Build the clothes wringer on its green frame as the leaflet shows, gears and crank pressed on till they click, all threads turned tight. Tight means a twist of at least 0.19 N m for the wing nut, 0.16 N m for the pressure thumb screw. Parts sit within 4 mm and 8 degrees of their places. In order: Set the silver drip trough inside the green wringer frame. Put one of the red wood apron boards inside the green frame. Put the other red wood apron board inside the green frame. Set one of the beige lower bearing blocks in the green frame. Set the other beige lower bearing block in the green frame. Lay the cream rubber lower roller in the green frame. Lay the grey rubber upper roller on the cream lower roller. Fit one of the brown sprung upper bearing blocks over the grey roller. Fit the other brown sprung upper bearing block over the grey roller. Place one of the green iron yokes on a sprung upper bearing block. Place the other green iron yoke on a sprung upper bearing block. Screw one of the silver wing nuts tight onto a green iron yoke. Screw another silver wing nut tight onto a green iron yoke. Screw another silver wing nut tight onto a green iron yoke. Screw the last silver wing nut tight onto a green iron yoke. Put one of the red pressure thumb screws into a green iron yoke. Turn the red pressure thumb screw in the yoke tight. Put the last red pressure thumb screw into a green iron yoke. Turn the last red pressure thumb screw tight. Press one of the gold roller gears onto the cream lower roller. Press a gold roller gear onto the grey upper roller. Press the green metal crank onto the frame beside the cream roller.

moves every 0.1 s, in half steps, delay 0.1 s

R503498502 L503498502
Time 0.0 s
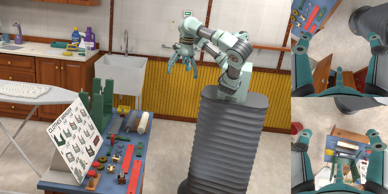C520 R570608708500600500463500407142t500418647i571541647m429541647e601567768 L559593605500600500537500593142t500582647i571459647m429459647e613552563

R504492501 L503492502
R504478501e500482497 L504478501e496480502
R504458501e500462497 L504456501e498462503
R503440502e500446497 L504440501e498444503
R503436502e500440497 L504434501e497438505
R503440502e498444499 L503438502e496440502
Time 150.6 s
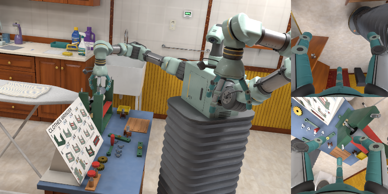C520 R448635630499600502492498600080t500452647i541524647m459524647e493585682 L571578462500600500463500593142t500582647i571459647m429459647e639537467

R594598451498458496500
R582622465497458498500
R573632476497458498500
R567628479496458499500
R557608482496464499500
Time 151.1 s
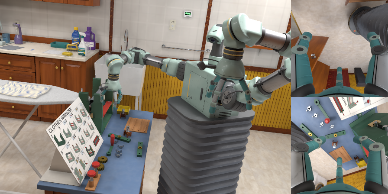C520 R467654619499600502461498592080t500452647i541524647m459524647e494594684 L570579462500600500463500593142t500582647i571459647m429459647e639537467

R545582485497474500500
R529546491498486499500
R515520496500494500500
hold
hold
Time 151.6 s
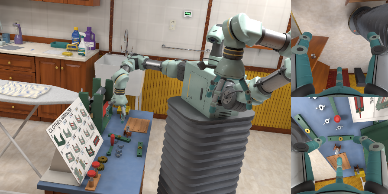C520 R476671616500600500445500584080t500452647i541524647m459524647e493602683 L571578462500600500463500593142t500582647i571459647m429459647e639537467

hold
hold
hold
R499498502
hold
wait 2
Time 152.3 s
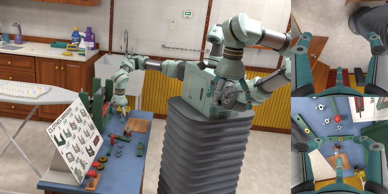C520 R476671616500600500445499584080t500452647i541524647m459524647e494602683 L571578462500600500463500593142t500582647i571459647m429459647e639537467

B500499500
B496492500
B490478500
B483463500
B479453500
B477450500
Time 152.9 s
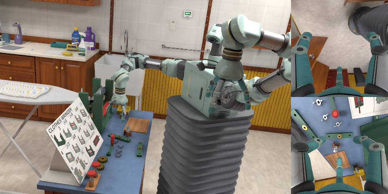C520 R476671622500600501445499584080t500452647i541524647m459524647e494602692 L571580468500600501463499593142t500582647i571459647m429459647e639537476

B479454500
B484465500
B491481500
hold
hold
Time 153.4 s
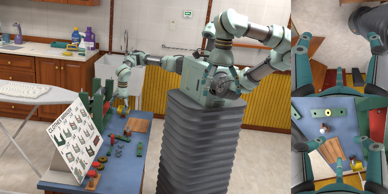C520 R477672649500600499445500584080t500452647i541524647m459524647e495602713 L572577496500600499463501593142t500582647i571459647m429459647e640537497

hold
hold
hold
hold
hold
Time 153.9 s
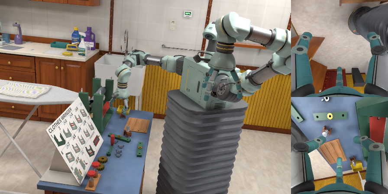C520 R477671645500600501445499584080t500452647i541524647m459524647e495602714 L572579491500600501463500593142t500582647i571459647m429459647e641537497

hold
hold
hold
hold
hold
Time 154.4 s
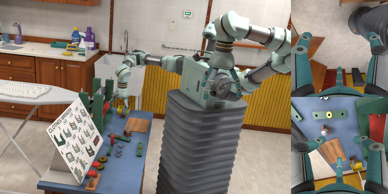C520 R477671646500600501445499584080t500452647i541524647m459524647e495602714 L572579492500600500463500593142t500582647i571459647m429459647e640537497

R518510496500494500500
R532524486500486500500
R550542474498478499500
R553550471498476499500
R545552478498482499500
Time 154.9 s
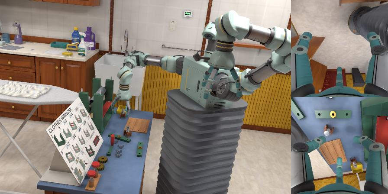C520 R481675644500600500440500580080t500452647i541524647m459524647e494604712 L572578493500600500463500593142t500582647i571459647m429459647e640537497

R529546486
R514532498499496502500
hold
R502502501
hold
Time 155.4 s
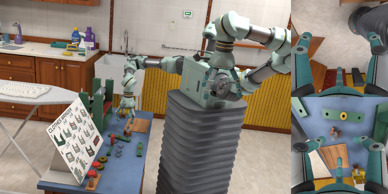C520 R487684641500600500433500575080t500452647i541524647m459524647e493610710 L572578493500600500463500593142t500582647i571459647m429459647e641537497

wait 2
L502498501
Rt500492500i496497500m505497500
Ri497499501m502498501
Ri497499501m503498501
Ri497499501m503499501
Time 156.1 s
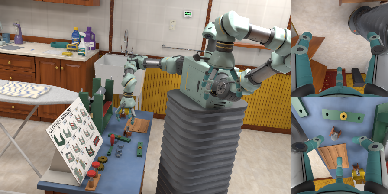C520 R487684641500600500433500575080t500446647i539522647m461522647e493610710 L572578493500600500463500593142t500582647i571459647m429459647e640537497

Ri498498501m503499501
Ri497498501m503498501
Ri497498501m503498501
Ri496498501m504497501
Ri496498500m505497500
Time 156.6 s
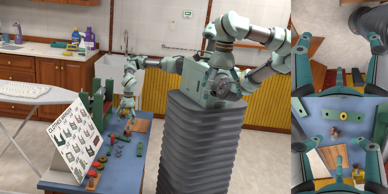C520 R487684641500600500433500575076t500444647i536521649m465520649e493610710 L572578493500600500463500593142t500582647i571459647m429459647e640537497

Ri495497500m505497500
Ri495497500m505497500
Ri495497500m505497500
Ri495497500m505497499
Ri495497499m505497499
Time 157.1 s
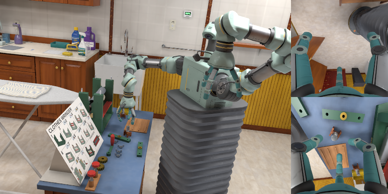C520 R487684641500600500433500575065t500444647i529517649m472516649e493610710 L572578493500600500463500593142t500582647i571459647m429459647e640537497

R500512500i495497499m505497499
R498534499501500498500i495497499m505497499
R497562498i496497499m505497499
R497578500i496497499m505497499
R499580502i496498499m504498499
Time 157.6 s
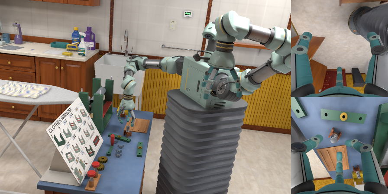C520 R487689641500600500433500575054t500444647i522513648m479512648e493612708 L572578493500600500463500593142t500582647i571459647m429459647e640537497

R503568502i496498499m504498499
R503548502i496498500
R502524501i496498500m502499500
hold
Rm501499500
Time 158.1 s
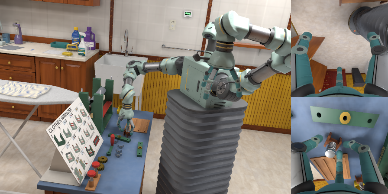C520 R487702641501600500433500575046t500444647i516509647m484509647e493619706 L572578493500600500463500593142t500582647i571459647m429459647e640537497

R502498501
hold
Rt500510500
Rt500509500
Rt500509500
Rt500507501
Rt500507501
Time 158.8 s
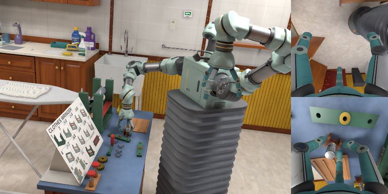C520 R487702641500600500433500575038t500453647i515509647m485509647e493619706 L572578493500600500463500593142t500582647i571459647m429459647e640537497

Rt500507500
Rt500509500
Ri501499499
Rt500506499i502498499m501498499
Ri502496499m501496499
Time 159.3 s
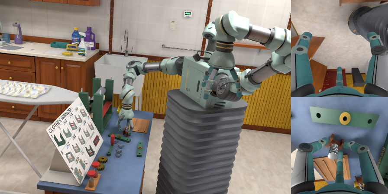C520 R487702641501600500433500575035t500461648i515511647m485511647e493619706 L572578493500600500463500593142t500582647i571459647m429459647e640537497

Ri501495499m501494499
Ri500494499m501494498
hold
hold
R497474500500502500500
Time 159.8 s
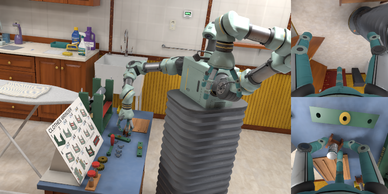C520 R487702641501600500433500575034t500459648i516508646m486509646e493619706 L572578493500600500463500593142t500582647i571459647m429459647e640537497

R493448500500506500500
R476410500500514500500
R461384499500524500500
R448362497500532500500
R444352497500534500500
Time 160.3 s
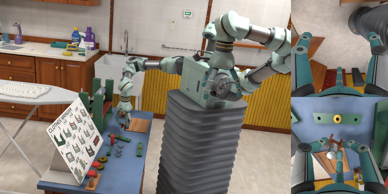C520 R482688640500600500441500580034t500459648i516508646m486509646e493613708 L572578493500600500463500593142t500582647i571459647m429459647e640537497

R442348498500536500500
R442348498500536500500
R441348500500536500500
R442348498500536500500
R442350498502536501500
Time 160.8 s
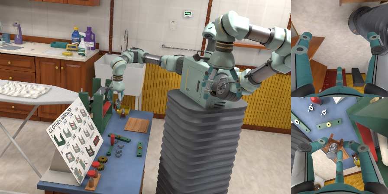C520 R469656640500600500464500593034t500459648i516508646m486509646e491598708 L572578493500600500463500593142t500582647i571459647m429459647e640537497

R440356499502536501500
R431374500500534500500
R420398502500534500500
R405434506500536500500
R394466508502536501500
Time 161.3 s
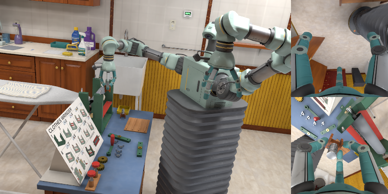C520 R454629640501600500489501599034t500459648i516508646m486509646e489583701 L572578493500600500463500593142t500582647i571459647m429459647e640537497

R391500511502532501500
R404524510502526501500
R434542510
R464546506500510503500
R487534505
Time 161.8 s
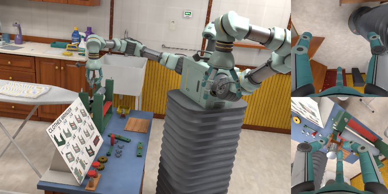C520 R434631641501600500509500600034t500459648i516508646m486509646e484581691 L572579492500600500463500593142t500582647i571459647m429459647e641537497

R498516503499502502500
hold
hold
hold
R504520498496502502500
R505544496494504505500
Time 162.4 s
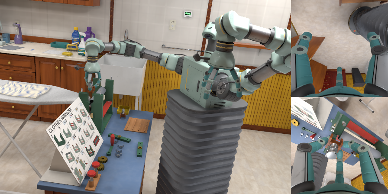C520 R433634642501600500510500599034t500459648i516508646m486509646e484584690 L572578493500600500463500593142t500582647i571459647m429459647e641537497

R505568496
R504574498496502502500
R503568500
R503556502
R502544501
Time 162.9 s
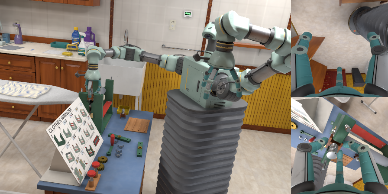C520 R433647641499600497512503599034t500459648i516508646m486509646e484592693 L572578493500600500463500593142t500582647i571459647m429459647e641537497

R503536502
R503524500
hold
Ri499501500m499500501
R502504501m499499501
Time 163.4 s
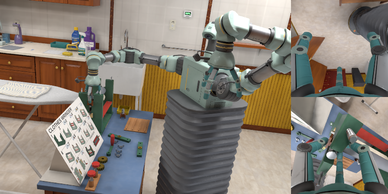C520 R433654641498600497512503599034t500459648i516508646m486509645e484596693 L572578493500600500463500593142t500582647i571459647m429459647e641537497

Ri499500500m499498501
Rt500492500m499496501
Rt500490500m500497500
Rt500490500
Rt500490500
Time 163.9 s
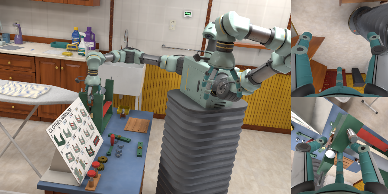C520 R433654641499600497512503599038t500454648i516509646m486509646e484596693 L572579492500600500463500593142t500582647i571459647m429459647e640537497

Rt500490499i499501500
Rm499499501
hold
hold
hold
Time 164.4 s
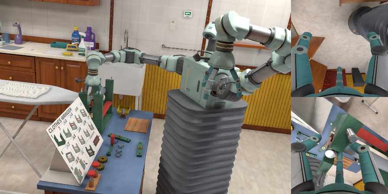C520 R433654641499600497512503599047t500441647i516508646m486509646e484596693 L572578493500600500463500593142t500582647i571459647m429459647e640537497

hold
R502486504m500499500
R503464507i500500501m501500500
R503428507t500498500i502501500m499501500
R504400505500502500500t500496500i507503500m494504500
R507400510500512500500t500489500i521512500m478512501
R513420519500528500500t500482500i533520500m465520501
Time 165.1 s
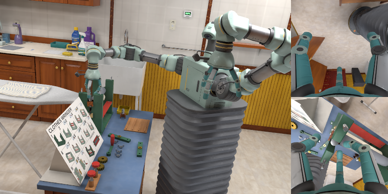C520 R433643642499600497513503599055t500437647i520511647m483511646e484591694 L572578493500600500463500593142t500582647i571459647m429459647e641537497

R519452538500552497500i530518500m468518500
R523474553500574497500t500494499
R523486568500588497500t500502500
R522492572500594497500t500505499i503502499
R518494574501596496500t500506500m498501500
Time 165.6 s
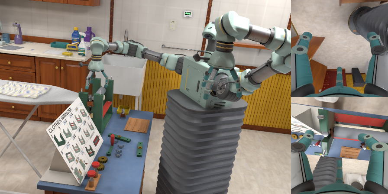C520 R437634651498600497555503583116t500424647i553530647m448531647e488586700 L572579492500600500463500593142t500582647i571459647m429459647e641537497

R513496575501598496500t500506500
R508498575502598497500t500506500m499500500
R507500576501598498500t500506500
R504500577501598498500t500506500
R504500577501598498500t500505500
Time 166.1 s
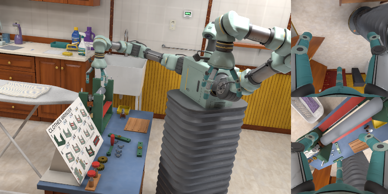C520 R439634667499600498597501526111t500434647i553531646m446531647e493588710 L572578493500600500463500593142t500582647i571459647m429459647e641537497

R504500577501598498500
R504500577501596498500
R504498577501596498500
R504498577501596498500
R504500577501598498500
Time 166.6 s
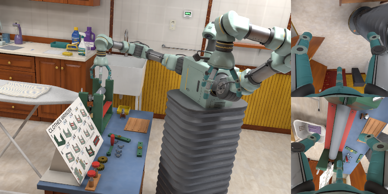C520 R440634683500600499590500456108t500437647i553531646m446531647e499591718 L572578493500600500463500593142t500582647i571459647m429459647e640537497

R505500575501598498500
R504500577501598498500
R505498575501596498500
R505500575501596498500
R505502572502592501500
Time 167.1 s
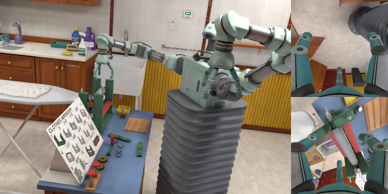C520 R440635700501600499538499407108t500437647i553531646m446531647e504593724 L572578493500600500463500593142t500582647i571459647m429459647e640537497

R505512562502578501500
R504526547502560501500
R503552527501536498500
R502572511
R503582502
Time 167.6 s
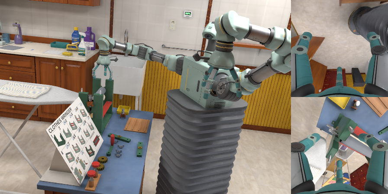C520 R440641711500600500491500400108t500438647i553531646m446531647e507596727 L572578493500600500463500593142t500582647i571459647m429459647e640537497

R503574500
R503548500500500503500
hold
hold
hold
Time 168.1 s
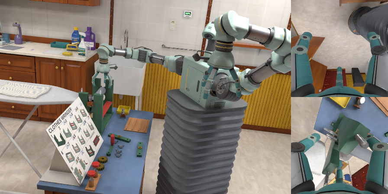C520 R440653711500600500490500401108t500438647i553531646m446531647e509601728 L572578493500600500463500593142t500582647i571459647m429459647e640537497

hold
R503498500
hold
R504498498
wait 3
R504520498
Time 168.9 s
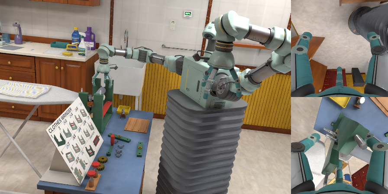C520 R441653711500600500490500401108t500438647i553531646m446531647e509601728 L572578493500600500463500593142t500582647i571459647m429459647e640537497

R504540498498500499500
R503546495
R501534491
R501516488
R499506487
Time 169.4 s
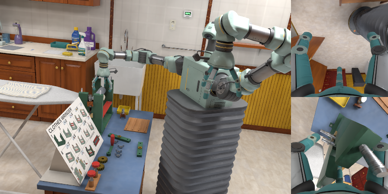C520 R441661710501600500490500401108t500438647i553531646m446531647e509603728 L572578493500600500463500593142t500582647i571459647m429459647e640537497

R501498491
hold
Rt500501500
hold
hold
Rt500501500
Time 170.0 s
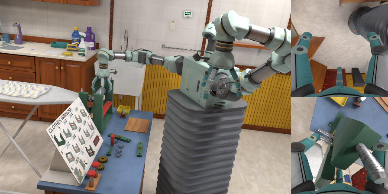C520 R440661708501600499490500401108t500437646i553531646m446531647e508604728 L572578493500600500463500593142t500582647i571459647m429459647e640537497

hold
Rt500501500
R504496498
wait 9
R502484504
R503468510
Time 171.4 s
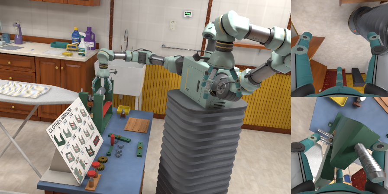C520 R441661708501600499490500401108t500438646i553531646m446531647e508604728 L572578493500600500463500593142t500582647i571459647m429459647e640537497

R503438510
R503412507
R503398502
R510402500500496500500
R530430496500482500500
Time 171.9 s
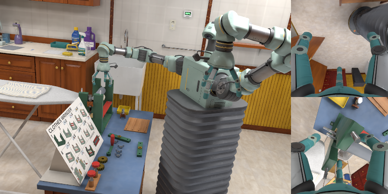C520 R441648710500600499490499401108t500438646i553531646m446531647e508599728 L572578493500600500463500593142t500582647i571459647m429459647e640537497

R551464494500464500500
R577502496500442500500
R597530495500424500500
R608548496500414500500
R611556496500410500500
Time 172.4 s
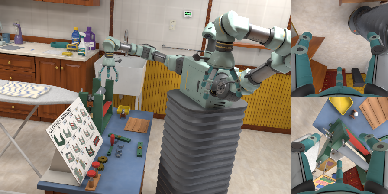C520 R451642709500600500519500402108t500438646i553531646m446531647e516597734 L572578493500600500463500593142t500582647i571459647m429459647e640537497

R611560496500408500500
R610562495498408499500
R603564493498408499500
R590568491498410499500
R571576487500410500500
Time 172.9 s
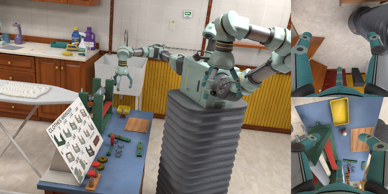C520 R474656708500600500577500436108t500438646i553531646m446531647e535596744 L572578493500600500463500593142t500582647i571459647m429459647e640537497

R552586483500410500500
R528592478500414500500
R509594477498422499500
R498584482500444500500
R498568489500468500500
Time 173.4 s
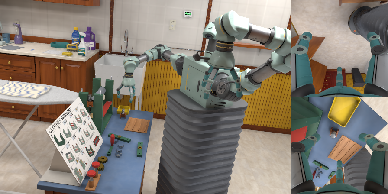C520 R484674704500600500600500495108t500438646i553531646m446531647e538596745 L572578493500600500463500593142t500582647i571459647m429459647e640537497

R500542497500486500500
hold
hold
hold
hold
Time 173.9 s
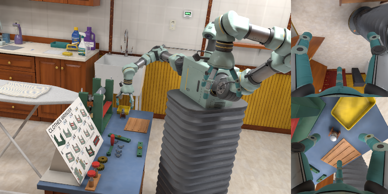C520 R484684703501600500599499510108t500438646i553531646m446531647e534598744 L572578493500600500463500593142t500582647i571459647m429459647e640537497

hold
hold
hold
R500498500
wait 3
Rt500506500i493496500m507496500
hold
